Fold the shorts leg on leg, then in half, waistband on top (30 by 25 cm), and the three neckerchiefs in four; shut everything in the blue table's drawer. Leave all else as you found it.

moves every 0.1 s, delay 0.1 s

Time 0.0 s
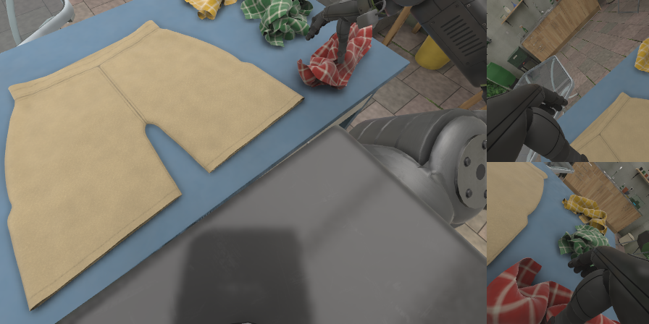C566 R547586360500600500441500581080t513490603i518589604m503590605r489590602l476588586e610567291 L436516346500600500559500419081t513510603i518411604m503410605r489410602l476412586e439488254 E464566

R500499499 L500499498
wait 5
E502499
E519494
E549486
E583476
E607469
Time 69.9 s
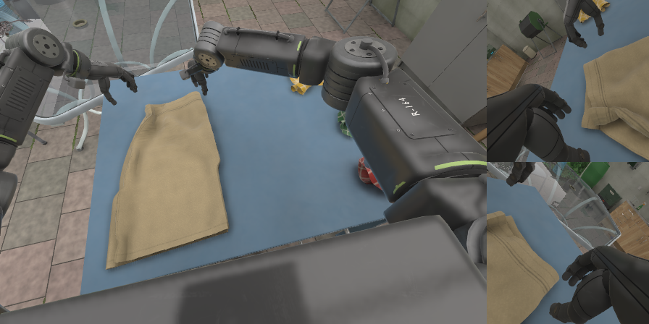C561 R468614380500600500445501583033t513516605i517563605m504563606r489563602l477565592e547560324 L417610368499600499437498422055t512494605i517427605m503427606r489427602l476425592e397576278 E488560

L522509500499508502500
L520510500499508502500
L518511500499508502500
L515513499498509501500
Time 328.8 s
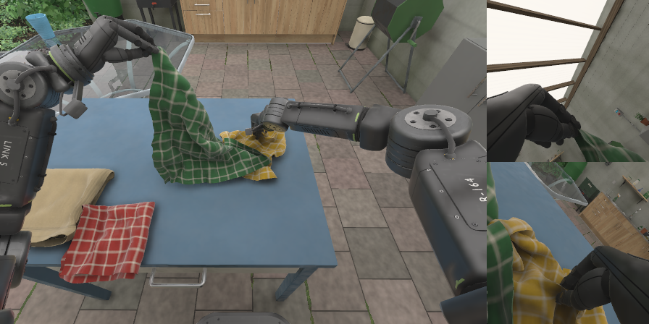C550 R512627385498600509470491595000t511532605i517542605m502539606r490539602l477540592e571560309 L457544356572539557467592479000t512462605i519460605m504460606r489462602l477461592e396595274 E500550

L481511520495483495500
L479513519495483495500
L479515516495484495500
L482515511494486497500
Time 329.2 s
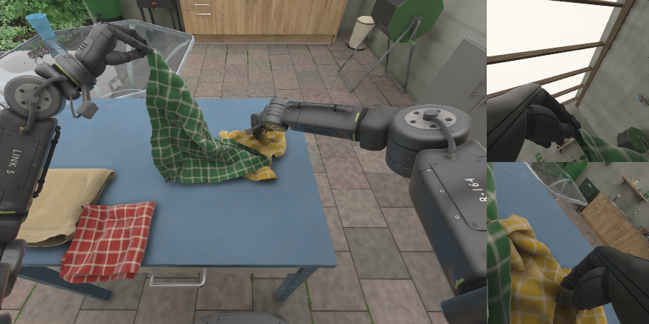C550 R512627385498600509470491595000t511532605i517542605m502539606r490539602l477540592e571560309 L450548363563538568478592468000t512462605i520459605m504460606r489462602l477461592e393594271 E500550

L485516506492488500500e496502491
L487516502491490503500e513517499
L488518501490492504500e528529505
L489521501489493504500e535533508
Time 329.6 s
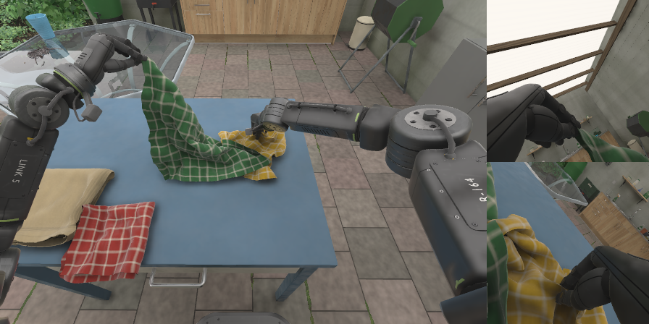C550 R512627385498600509470491595000t511532605i517542605m502539606r490539602l477540592e571560309 L445554365554546571481588457000t512462605i520459605m504460606r489462602l477461592e396598269 E500550

L489523501489493505500e534528507
L490524500489493505500e529522506
R501499499 L491524500489493505500e525517504
L492524500490494505500e521514503
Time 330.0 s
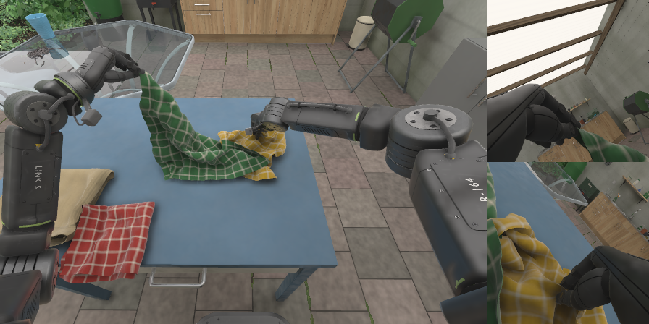C550 R512627385498600509470491595000t511532605i517542605m502539606r490539602l477540592e571560309 L441562366546557568480581445000t512462605i520459605m504460606r489462602l477461592e406607270 E500550

L493523500491494504500e518511502
L494524500491495504500e515510501
L495523500491495504500e513509500
L496522500492496504500e512508500
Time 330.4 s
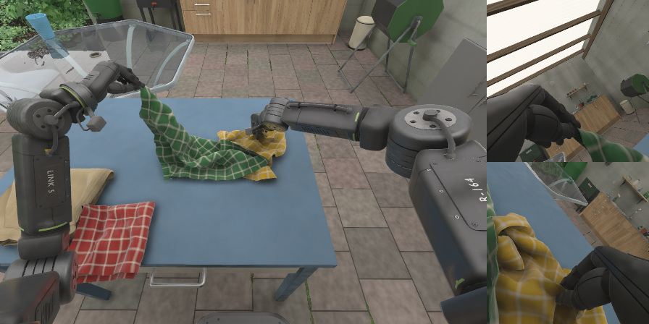C550 R512627385498600509470491595000t511532605i517542605m502539606r490539602l477540592e571560309 L438571366539566564481574436000t512462605i520459605m504461606r489462602l477461592e411611270 E500550

L497521499493496504500e511507499
L497519499494496503500e509506499
L498517499495497503500e508505499
L499511499496498502500
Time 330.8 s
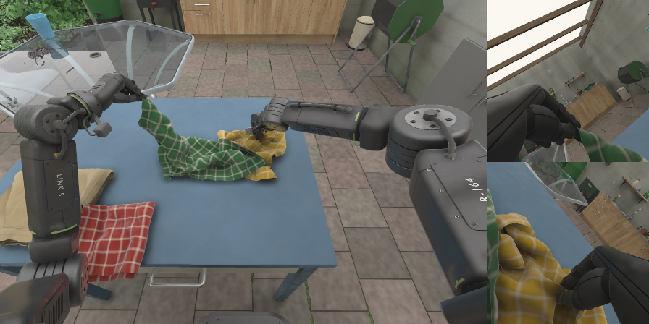C550 R512627385498600509470491595000t511532605i517542605m502539606r490539602l477540592e571560309 L437577366534571561481569430000t512462605i520459605m504461606r489462602l477461592e413612270 E500550

hold
hold
hold
hold
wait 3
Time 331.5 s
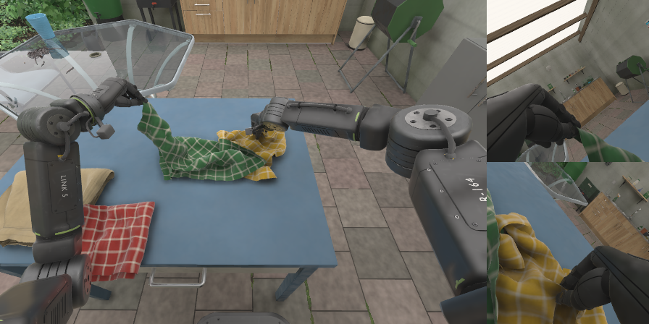C550 R512627385498600509470491595000t511532605i517542605m502539606r490539602l477540592e571560309 L436579366533574559481567428000t512462605i520459605m504461606r489462602l477461592e415613270 E500550

R505496498501500503500 L495499499500499499500
R509492496501500505500 L488498499499499498500e503500504
R515487495502501508500 L481497500498499498500e505499506
R518483494503501510500 L477496500498499497500e503497507
R521481493504501512500 L474496500497499497500
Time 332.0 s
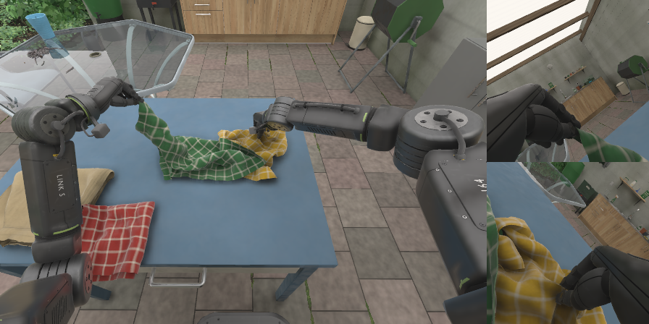C550 R515624384492599511471488595000t511532605i517542605m502539606r490539602l477540592e578560307 L432579366534574559483566427000t512462605i520459605m504461606r489462602l477461592e415613271 E500550

R523480493504500514500 L471496500497499497500
R524479492504500514500 L469495500497499497500
R525479493504500514500 L468495500497499497500
R523480493504501513500 L469496500497499496500
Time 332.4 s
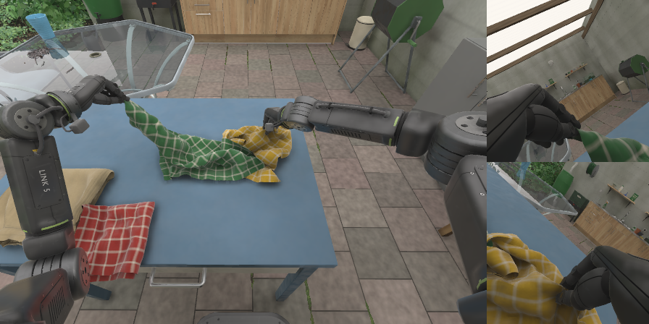C550 R521618383477596515474479594000t511532605i517542605m502539606r490539602l477540592e590560301 L422578367536574556486564425000t512462605i520459605m504461606r489462602l477461592e412610272 E500550

R522482493503501513500 L471496499497498497500
R519484494503501511500 L475496499498498497500e487491501
R516487494503500509500 L480497499e486491499
R510491496502500506500 L487498499499499499500
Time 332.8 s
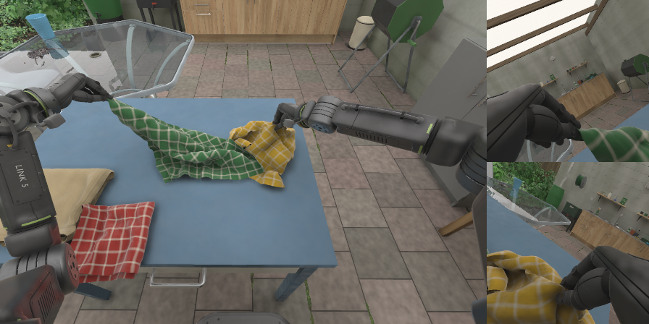C550 R528611381464591519479472594000t511532605i517542605m502539606r490539602l477540592e599560296 L413577367538575555489562423000t512462605i520459605m504461606r489462602l477461592e407607272 E500550

hold
L498499499
hold
hold
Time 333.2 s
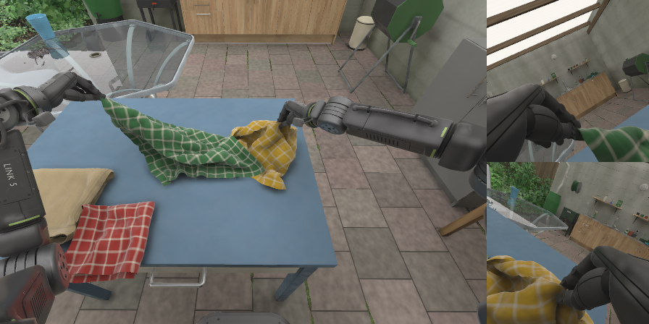C550 R530610380461590521480470593000t511532605i517542605m502539606r490539602l477540592e600560295 L410577367538575554490562422000t512462605i520459605m504461606r489462602l477461592e406606271 E500550

hold
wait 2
R499500499
hold
hold
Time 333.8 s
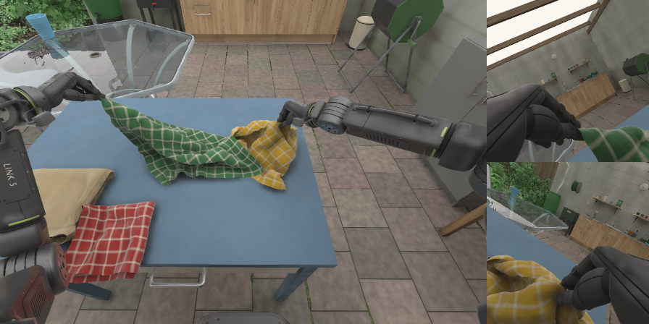C550 R529610380461590520480470593000t511532605i517542605m502539606r490539602l477540592e600560295 L410577367538575554490562422000t512462605i520459605m504461606r489462602l477461592e406606271 E500550

L500499499500500499500
hold
hold
R506497498 L498499499
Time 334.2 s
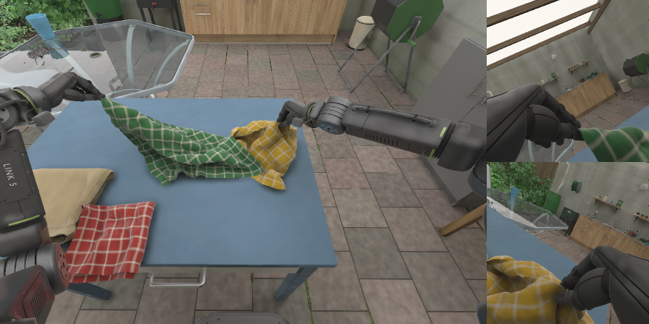C550 R529610381461590520480470593000t511532605i517542605m502539606r490539602l477540592e600560295 L410577367539575554491562422000t512462605i520459605m504461606r489462602l477461592e406606271 E500550

R512495498 L495498499
R517493498 L493498498
R518493499 L492497498
R519494499 L491497498
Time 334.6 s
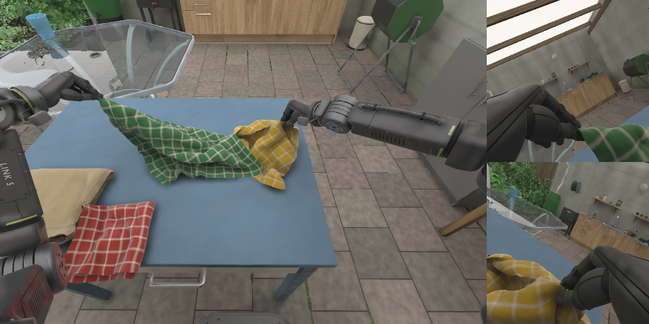C550 R534608380461590521480470593000t511532605i517542605m502539606r490539602l477540592e602558293 L408576367539574554491562422000t512462605i520459605m504461606r489462602l477461592e405606271 E500550

R518494499e505487497 L491497499
R518493499e505487497 L491498499
R518493499 L491498498
R518493498 L491498498
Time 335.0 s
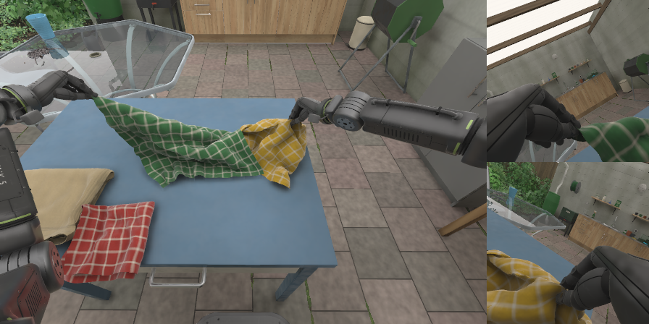C550 R540606380461590521480470593000t511532605i517542605m502539606r490539603l477540592e604554291 L405575367539574554490562422000t512462605i520459605m504461606r489462602l477461592e404605272 E500550

R518494498 L491497498
R513495499
hold
R502498499
